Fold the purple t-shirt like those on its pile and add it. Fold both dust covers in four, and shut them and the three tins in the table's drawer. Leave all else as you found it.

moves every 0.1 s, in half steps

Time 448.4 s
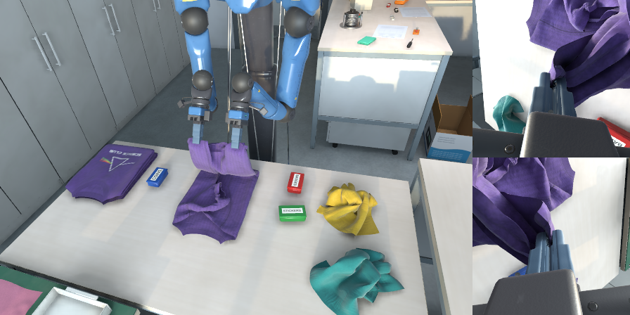C539 R447674480482583447473444422005e452681570 L483674469482583447527556578004e537681540

B520501501
R501498502500500500500 B516500501
R501498504 B512500500
B507500500
hold
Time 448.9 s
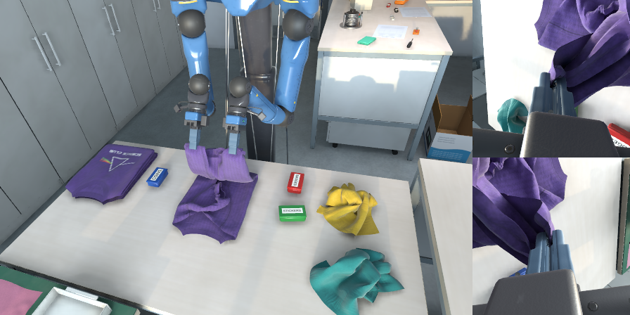C539 R445674474482583447474444421005e449681562 L481674462482583447527556578004e534681533

hold
hold
hold
hold
hold
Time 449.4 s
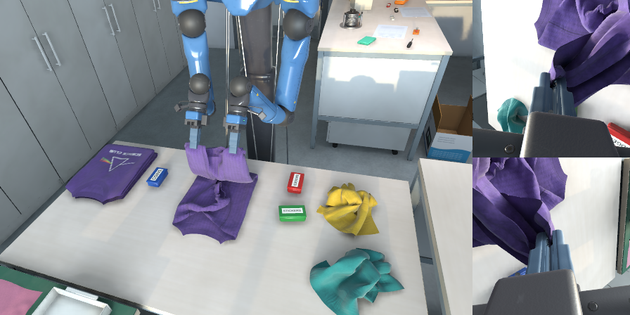C539 R446674474482583447474444421005e449681562 L482674463482582446527557578004e535681533

hold
hold
hold
hold
hold
hold
